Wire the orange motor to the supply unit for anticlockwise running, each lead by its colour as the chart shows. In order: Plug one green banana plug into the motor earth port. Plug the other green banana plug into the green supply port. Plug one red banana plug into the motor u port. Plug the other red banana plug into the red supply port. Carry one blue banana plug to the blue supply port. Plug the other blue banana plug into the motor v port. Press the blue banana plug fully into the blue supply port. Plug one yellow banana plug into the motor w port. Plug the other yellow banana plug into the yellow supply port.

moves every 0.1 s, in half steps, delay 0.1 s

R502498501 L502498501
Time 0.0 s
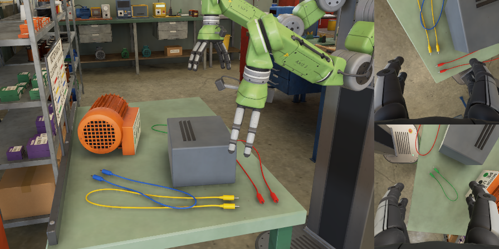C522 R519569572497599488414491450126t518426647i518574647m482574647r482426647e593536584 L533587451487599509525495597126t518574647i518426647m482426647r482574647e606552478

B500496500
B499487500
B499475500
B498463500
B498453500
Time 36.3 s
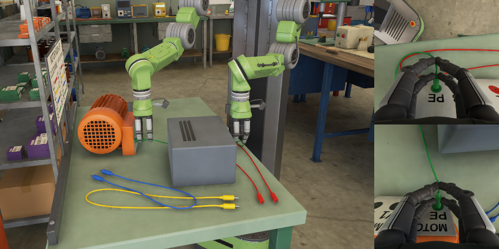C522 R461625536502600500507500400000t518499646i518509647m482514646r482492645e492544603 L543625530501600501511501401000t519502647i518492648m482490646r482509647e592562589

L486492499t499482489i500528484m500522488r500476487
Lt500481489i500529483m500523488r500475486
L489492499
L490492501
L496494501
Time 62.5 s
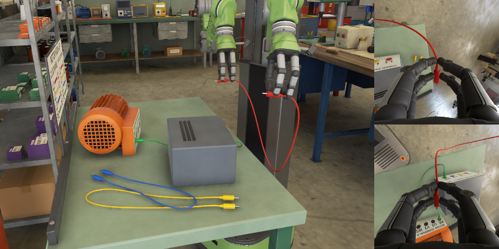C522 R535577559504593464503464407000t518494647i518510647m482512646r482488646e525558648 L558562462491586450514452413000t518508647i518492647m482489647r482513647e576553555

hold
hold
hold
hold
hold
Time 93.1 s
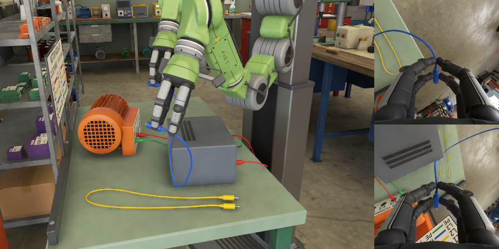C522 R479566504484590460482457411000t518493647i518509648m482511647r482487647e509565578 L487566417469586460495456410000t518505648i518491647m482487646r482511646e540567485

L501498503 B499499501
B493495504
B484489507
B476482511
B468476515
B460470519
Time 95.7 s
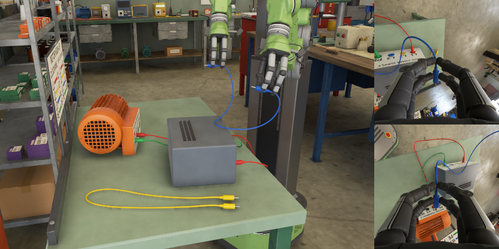C522 R527566571494590457504458410000t518493647i518509648m482511647r482487647e538565650 L556566489480586454517457412000t518505648i518491647m482487646r482511646e591567567

hold
hold
hold
hold
hold
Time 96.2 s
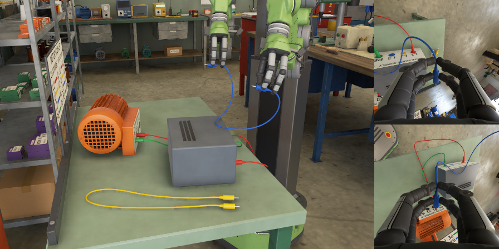C522 R527566571495590457504458410000t518493647i518509648m482511647r482487647e538565650 L556566489480586454517457411000t518505648i518491647m482487646r482511646e591567567

hold
hold
hold
R501500503 L501500503
R502510504503500499500t500514493i500478489m500481491r500519492 L500508510503500499500t500485492i500522489m500518492r500482491
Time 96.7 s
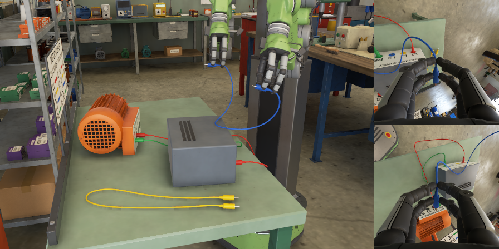C522 R527566571494590457504457410000t518493647i518509648m482511647r482487647e538565650 L556566489480586454517456412000t518505648i518491647m482487646r482511646e591567567

R504522505506500499500t500515492i500477488m500479490r500520491 L500522517507500497500t500484492i500523489m500519492r500480491
R506544506511500498500r500521491e503508507 L501544530512500493500i500523488m500520491
R507564507517498500500e503504514 L502564543517502492500e503508517
R508584510523498498500 L503580553521502490500e510522536
R509596511524498497500i500477488 L502590557522502489500
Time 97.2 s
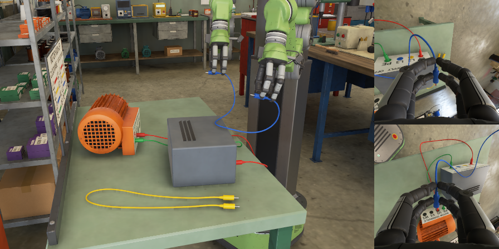C522 R528578572495594467505468405000t518493647i518509647m482511647r482487647e539567653 L557578496483592464514466407000t518505647i518491647m482487646r482511646e593571573

R510600510525498495500 L501592559524502490500
R507598507527498496500 L501592559524502490500
R492598504526498498500 L500594558525502488500
R474592499524498497500 L497594554524500490500
R448574491517498497500 L488592543523500491500
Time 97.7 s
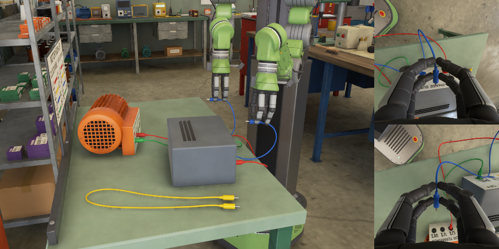C522 R529603574498599489506490401000t518493647i518509647m482511647r482487647e538572651 L557601511492598483510484402000t518505647i518491647m482487646r482511646e595576581

R425552483511498498500 L477586530520502492500
R409530477506500499500 L465572515513502495500
R401512474502500501500 L462554503508500496500t500484492i500522489
R400504476 L465532498
R400502476 L473514501502500501500
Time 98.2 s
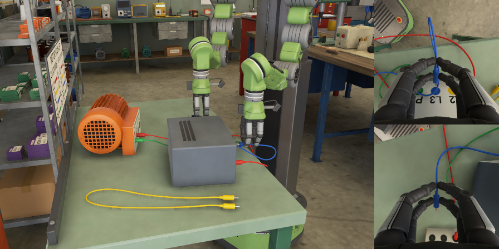C522 R509616569500600501507501400000t518493647i518509647m482511647r482487647e530572640 L550623517499600499509499400000t518505647i518492647m482487646r482510646e592579580

R400502476 L484504502
R402504477
R405510479
R413516482
R427524489
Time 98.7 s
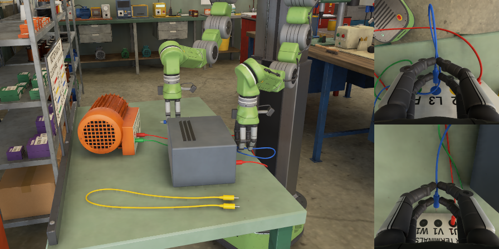C522 R482619562500600501507501400000t518493647i518509647m482511647r482487647e517565630 L546625517499600500509500400000t518505647i518492647m482487646r482510646e590579579

R443528498
R460520502
R473510504
R486502503499498502500
hold
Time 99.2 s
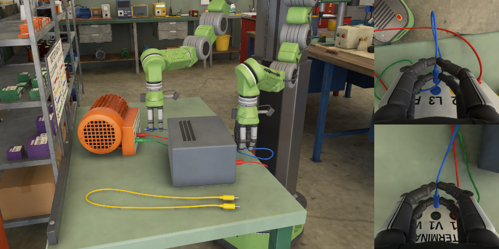C522 R468625560500600500507500400000t518493647i518509647m482511647r482487647e509560625 L546625517499600500509500400000t518505647i518492647m482487646r482510646e590579579

hold
hold
R495500504 L496498502
R491502506 L492496502
R488500507 L489496502
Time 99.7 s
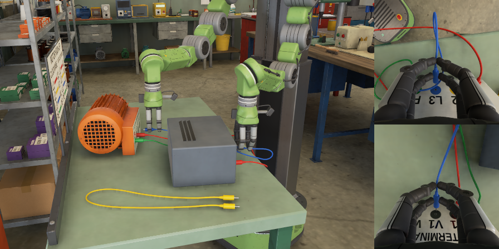C522 R466625560500600500507500400000t518493647i518509647m482511647r482487647e508559625 L545625517499600500509500400000t518505648i518492647m482487646r482510646e590579579

R488498504 L489498502
R487498501 L490498500
R489498502 L490498500
R489498502 L490498500
R489498502 L490498500
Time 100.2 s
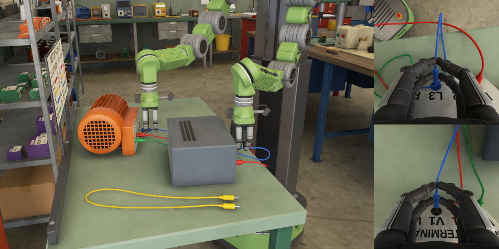C522 R463625560500600500507500400000t518493647i518509647m482511647r482487647e506558625 L542625516499600500509500400000t518504647i518493647m482487646r482510646e588578578

Rt500516492 L493498503
hold
hold
R491498503t500519490i500472485m500474487r500525487 L492498502t500481489i500525486m500524488r500476487
R483498503t500527483i500461473m500463476r500536477 L486498500t500473482i500537475m500536478r500465477
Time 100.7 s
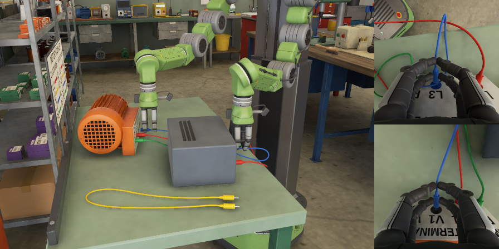C522 R462625560500600500507500400000t518493647i518509647m482511647r482487647e505557624 L541625516499600500509500400000t518504647i518493647m482487646r482510646e587578577

R479496503t500531480i500457468m500459471r500541472 L483496500t500469479i500541469m500540473r500460472
R474496502t500531479i500456467m500459470 L483494500m500541473r500460472
R471496504r500541472 L480496501t500469479
R469498503 L477496501
Li500541469
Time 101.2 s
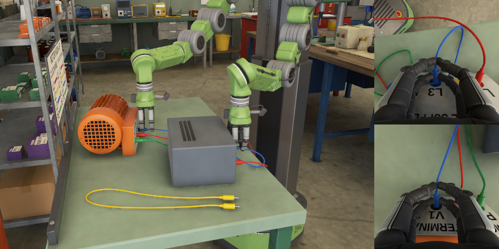C522 R460625560501600501507500400000t518494647i518508647m482510646r482488646e502553622 L540625516499600500510500400000t518504647i518493646m482487646r482509646e586577576

R476496503m500459471 L483494500
R484498502 L487496501
R493500503 L493496503
R496500502 L493498503
R498500503 L493498503
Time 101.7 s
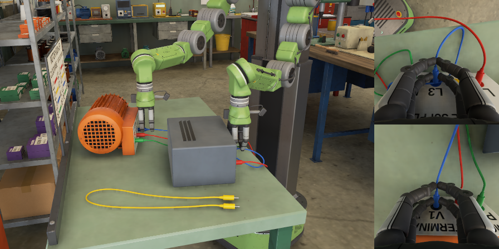C522 R460625560500600500507500400000t518494647i518508647m482510646r482488646e503554623 L540625516499600500510500400000t518504647i518493646m482487646r482509646e586577576

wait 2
Lt500470479m500540473r500461473
Lt500480486i500530480m500531482r500471482
Lt500499496i500507494m500511495r500492495
Lt500514499i500489500m500495500r500509500
Lt500515500i500485501m500493501r500511501
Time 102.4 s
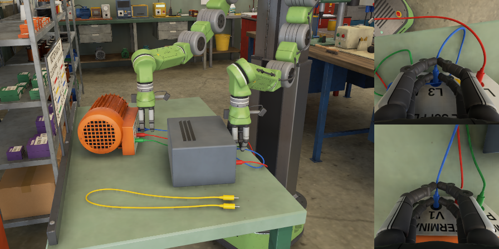C522 R460625560500600500507500400000t518494647i518508647m482510646r482488646e503555623 L539625516499600500509500400000t518508645i518494644m482486646r482511645e586578576

Lt500515501i500482502m500492501r500511501
Lt500506501i500491501m500495501r500507501
Li500497500m500498500r500502500
Li500501500
Lt500499500m500501500r500499500
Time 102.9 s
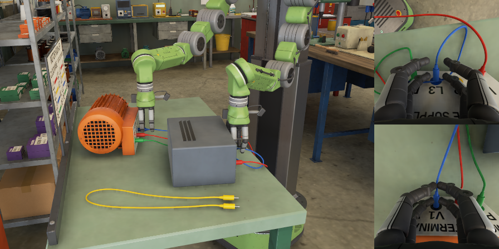C522 R460625560500600500507500400000t518494647i518508647m482510646r482488646e504555623 L539625516498600500509500400026t518521647i518479646m482479647r482521646e586577576

hold
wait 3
L503498502
L527500506499498497500
L547500510499496497500
L535500509
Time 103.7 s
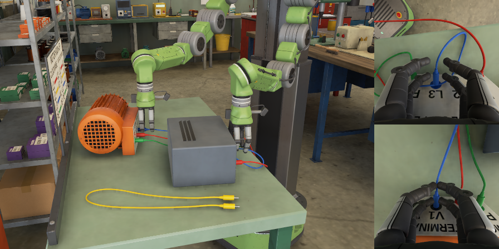C522 R460625560500600500507500400000t518494647i518508647m482510646r482488646e504555623 L543625517500600500510500401025t518520647i518480646m482480647r482520646e587578577

hold
hold
Lt500497500i500502500m500503500r500498500
Lt500495500i500504500m500505500r500496500
Lt500495500m500505500r500496500
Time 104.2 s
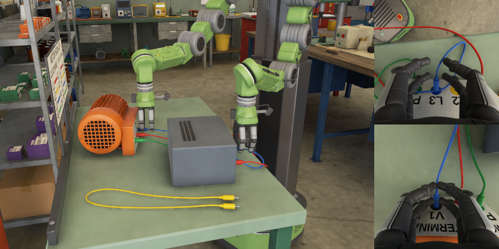C522 R460625560500600500507500400000t518494647i518508647m482510646r482488646e504555623 L546626517500600500511500401021t518518647i518481646m482482647r482519646e590579579

Lt500495500i500504500m500505500r500496500
Lt500495500i500504500m500505500r500496500
Lt500495500i500504500m500505500r500496500
Lt500495500i500504500m500506500r500496500
Lt500495500i500504500m500506500r500496500
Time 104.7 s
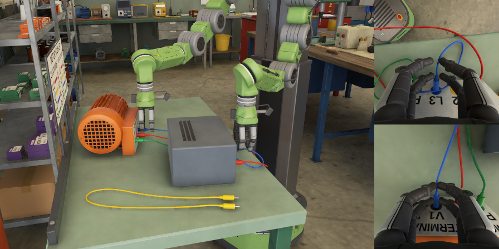C522 R460625560500600500507500400000t518494647i518508647m482510646r482488646e504555623 L546626517500600500511500401009t518511647i518486646m482489647r482514646e590579579

Lt500494499i500504500m500506499r500496500
Lt500494499i500504500m500501499r500495500
Lt500495500i500504500m500500499r500500501
L494496501t500496500i500504500r500501500
L490494500t500495500i500505500
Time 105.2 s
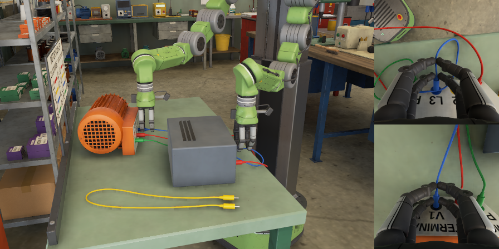C522 R460625560500600500507500400000t518494647i518508647m482510646r482488646e504555623 L546625517500600500511500401000t518505647i518490647m482490647r482510647e590579579

L487494501i500506499
L487496501i500507499
L489496502i500508499
L489496502i500508499r500499500
L490496500t500493497i500509496m500507498r500494498
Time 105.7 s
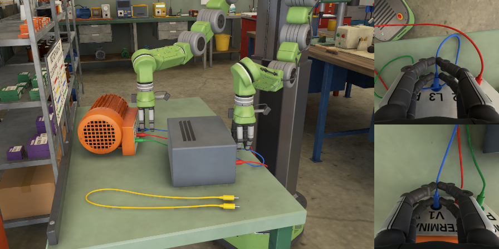C522 R460625560500600500507500400000t518494647i518508647m482510646r482488646e504555623 L543625517500600500511500401000t518504648i518492649m482488647r482513647e588578578

L492498502t500486493i500518491m500517493r500483493
L494498501t500480489i500526484m500526487r500475487
L496496502t500484491i500521488m500520490r500480491
Lt500489495i500514493m500513494r500488495
L498496503t500491496i500512495m500511496r500491497
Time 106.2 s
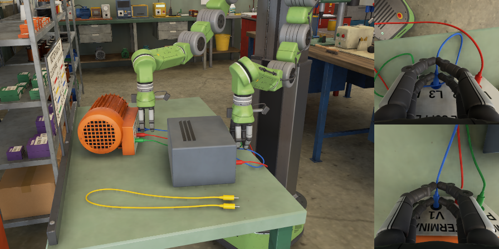C522 R460625560500600500507500400000t518494647i518508647m482510646r482488646e504555623 L542624517500600500511500401000t518503647i518493648m482489647r482511646e588578577

L502498504
L508502503
L512504503r500490496
L514506505
L512504503
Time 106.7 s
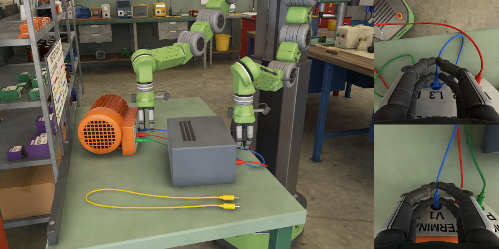C522 R460625560500600500507500400000t518494647i518508647m482510646r482488646e504555623 L544625517499600500511500401000t518503648i518492648m482490647r482510646e589578578

Li500513494m500510496
hold
L501502503
Lm500507497
L499502502
L496500502
L492498502
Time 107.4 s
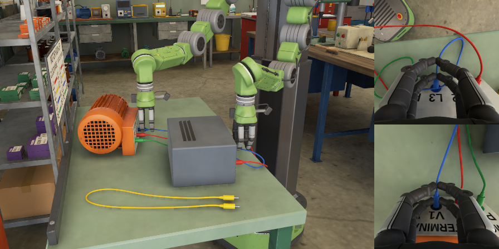C522 R460625560500600500507500400000t518494647i518508647m482510646r482488646e504555623 L545625517499600500511500401000t518503648i518492648m482493646r482507645e589579578

L487498501
L484498502
L483498500r500495498
L482496502
L480496501
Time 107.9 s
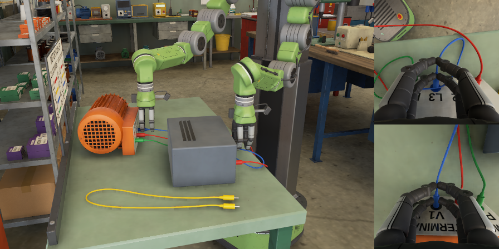C522 R460625560499600500508500400000t518494647i518508647m482510646r482488646e503555623 L544625517500600500511500401000t518503648i518492648m482493646r482507645e588578578

hold
L482494502m500508497r500494498
Lt500489495i500515493m500510496r500493497
L483494500i500516492m500511495r500491496
L489496502t500488494i500517491m500512494r500490495
L495498504499500502500t500487494i500519491m500513494r500489495
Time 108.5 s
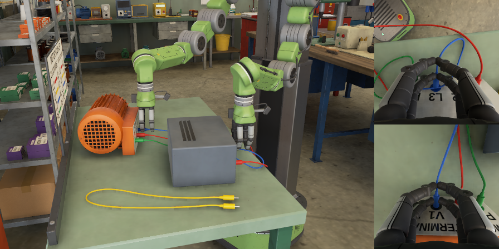C522 R460625560500600500507500400000t518494647i518508647m482510646r482488646e503555623 L544625517501600500511500401000t518503648i518492648m482493646r482507645e588578577

L501500503t500486493m500514493r500488494
L505502503t500491496i500512495m500507497r500495498
L505502503
hold
hold
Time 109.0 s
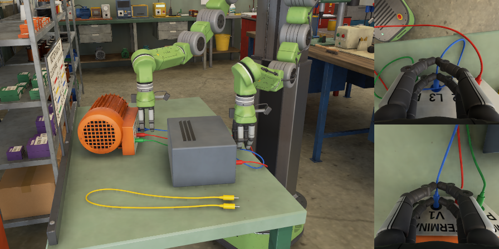C522 R460625560500600500507500400000t518494647i518508647m482510646r482488646e504555623 L544625517500600500511500401000t518503648i518492648m482493646r482507645e589579578

L498500503
L493500503
L490498500
L487498501
L483498500
L480496501
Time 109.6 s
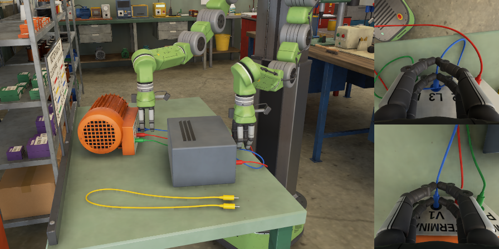C522 R460625560500600500507500400000t518494647i518508647m482510646r482488646e504555623 L544625517500600500512500401000t518503648i518492648m482493645r482507645e588578578

L480496501
L478496500
hold
L478494500
L478492500
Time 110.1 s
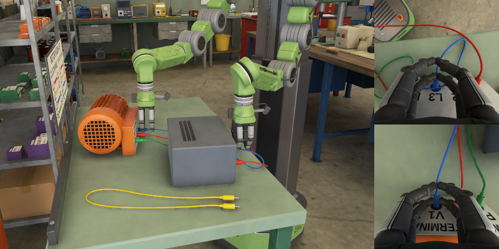C522 R460625560499600500508500400000t518494647i518508647m482510646r482488646e503555623 L544625517501600500512500401000t518503648i518492648m482493646r482506645e588578577

L480492501
L486496503
L493498503
L501500503
L505502503
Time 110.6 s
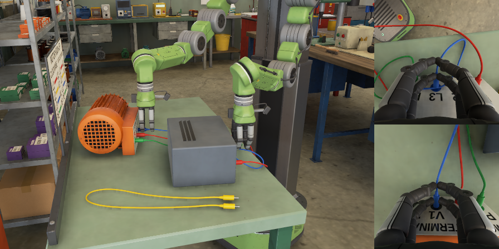C522 R460625560500600500507500400000t518494647i518508647m482510646r482488646e503555623 L544625517501600500511500401000t518503648i518492648m482493645r482507645e588578578

L505502503
hold
hold
L502502504
hold
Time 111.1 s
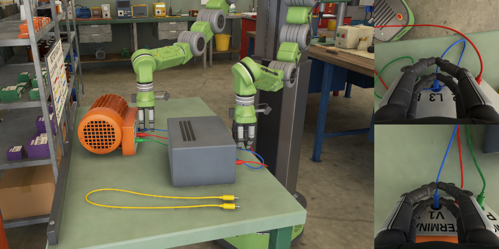C522 R460625560500600500507500400000t518494647i518508647m482510646r482488646e504555623 L544625517500600500511500401000t518503648i518492648m482494645r482507645e589579578

hold
hold
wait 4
L497502501
L493500500
L487498501
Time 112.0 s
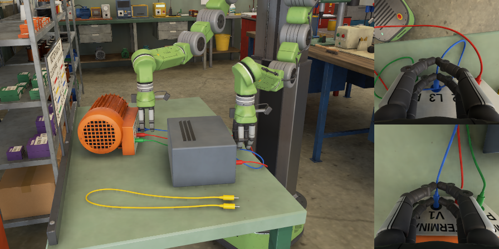C522 R460625560500600500507500400000t518494647i518508647m482510646r482488646e504555623 L544625517500600500511500401000t518503648i518492648m482494645r482507645e589578578

L483498500
L480496501i500513494
L478496500t500490495i500515493m500508497r500494497
Rt500530480i500457468 L477496499t500492496i500511495m500505498r500497499
Rt500526484i500461474m500464477r500536478 L476496500t500495497i500509496m500503499r500499500
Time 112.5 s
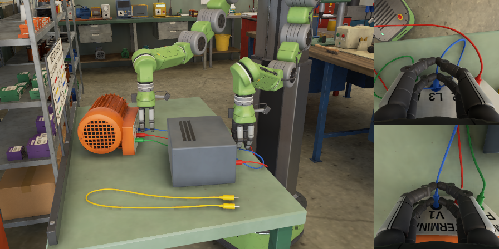C522 R460625560499600500508500400000t518494647i518508647m482510646r482488646e503555623 L544625517501600500512500401000t518503648i518492648m482494645r482506645e587578577

Rt500523487i500466479m500469482r500530483 L476494500i500508496
Rt500519490i500472484m500474486r500525487
Rt500517491i500474486m500476488r500523489 L478492500t500495497m500503499
Rt500518491i500473485m500475487r500524488 L483492500i500508497
Rt500519490i500472484m500474486r500525487 L492496502i500507497
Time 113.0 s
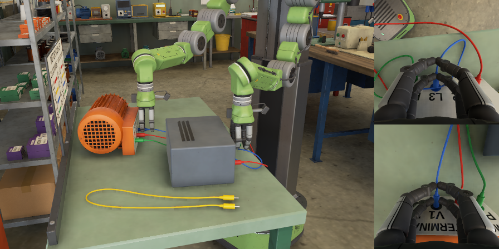C522 R460625560500600500507500400000t518493647i518508647m482511647r482488646e503555623 L542624517502600500512500401000t518503647i518491648m482493645r482506645e587577577

Rt500520489i500471483m500472485r500526486 L502500501t500496498
Rt500521489i500469482m500471484r500528485 L511504502
Rt500521488i500468481m500470483r500529484 L517504504
Rt500522487i500467480m500469482r500530483 L514504505i500506497
Rt500523487i500466479m500468481r500531482
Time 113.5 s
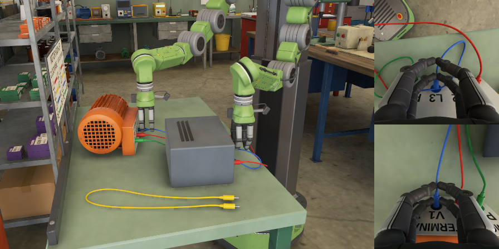C522 R460625560500600500507500400000t518493647i518508647m482511647r482488646e504555623 L544625517500600500511500401000t518504647i518492647m482495645r482506645e589579578

Rt500524486i500465478m500467480r500532481 Lt500493496i500510495m500505498r500496498
Ri500464476m500466479r500533480 Li500511495
Rt500525485i500463476r500534480 Lt500493497i500511496
Rt500526484i500462474m500464477r500535478 Lt500499499i500505498m500499500r500501500
Rt500527483m500463476r500536477 Lt500510500i500495499m500491501r500508501
Ri500460472m500462475r500537476 Lt500517500i500488500m500486502r500513502
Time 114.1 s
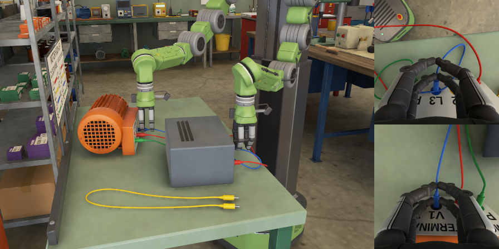C522 R460625560500600500507500400000t518493647i518508647m482510646r482488646e504555623 L545625517500600500511500401000t518504647i518492647m482495645r482507645e589579579

Rt500528482i500460471m500462474 Lm500485502
Rt500529481i500459470m500461473r500538474 Lr500508501
Ri500458469m500460472r500539474 Lt500503500m500496500
Rt500530480i500457468m500459471r500540472 Lm500499500
Ri500457467r500541472 L497498501
L478498500500502500500
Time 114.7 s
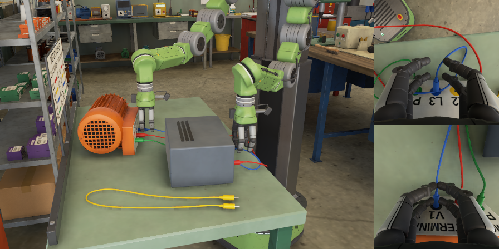C522 R460625560500600500507500400000t518494647i518508647m482510646r482488646e504555623 L545625517500600500511500401024t518520647i518480647m482480646r482520647e589579578

L460498499
L467498499500502500500
hold
hold
Lt500497500i500504499m500502500r500497500
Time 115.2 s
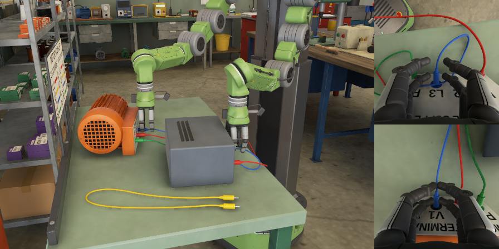C522 R460625560500600500507500400000t518494647i518508647m482510646r482488646e504555623 L539625517500600500510500401024t518520647i518480647m482480646r482520647e586577576

Lt500495500i500506499m500505500r500495500
hold
Lt500495500i500505500m500505500r500495500
Lt500495500i500504500m500505500r500495500
Lt500495500i500504500m500505500r500495500
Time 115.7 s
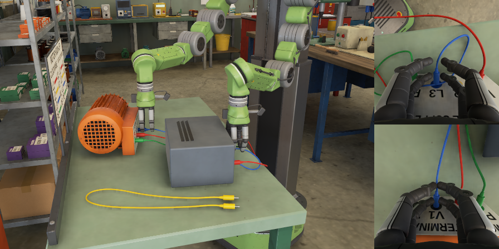C522 R460625560500600500507500400000t518494647i518508647m482510646r482488646e504555623 L539625517500600500510500401012t518514647i518486646m482485647r482515647e586577576

Lt500495500i500505500m500505500r500499500
Lt500495500i500504500m500500499
Lt500495500i500504500m500500499r500500499
Lt500495500i500505500
Lt500495500
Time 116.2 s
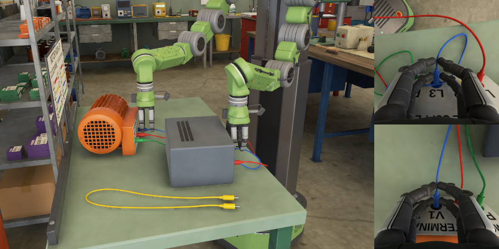C522 R460625560500600500507500400000t518494647i518508647m482510646r482488646e504555623 L539625517500600500510500401000t518507647i518492646m482486647r482514647e586577576

Lt500494500i500505500
Lt500494499i500506499
Li500507499
Lt500494497i500506497m500503499r500496499
Lt500489495i500514493m500512496r500488496
